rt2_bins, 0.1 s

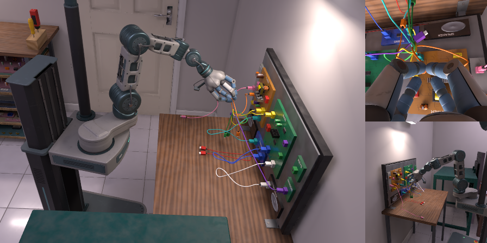R 604 309 281, 77 0 -64, 46 71 54, 20, tips 0 -13 159, 12 0 158, 0 26 158, -25 0 157. Base. Camera 528 -918 1068, -9 78 -62, 98 18 9

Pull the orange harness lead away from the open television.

0 128 129 128 128 128 128 229 128 128 128 128 128 128 128 128 128 128 128 128 128 128 128
